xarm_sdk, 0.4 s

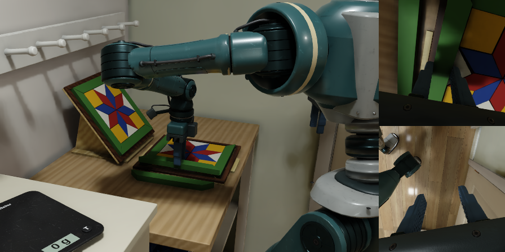R 301 -229 110, 0 1 -100, 88 -47 0, 52. L 395 224 51, 0 0 -100, 67 -75 0, 28. Base. Camera -564 813 567, 79 -51 -35, -53 -85 4
right.set_servo_cartesian([300.8, -229.1, 109.5, -179.9, -0.4, 62.0])
right.set_gripper_position(400)
left.set_servo_cartesian([395.4, 223.9, 51.0, 180.0, -0.3, 41.8])
left.set_gripper_position(214)
base.move(0.0, 0.0, 0.0)

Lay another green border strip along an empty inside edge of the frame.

left.set_servo_cartesian([398.7, 220.4, 42.6, 180.0, -0.3, 41.8])
left.set_gripper_position(184)
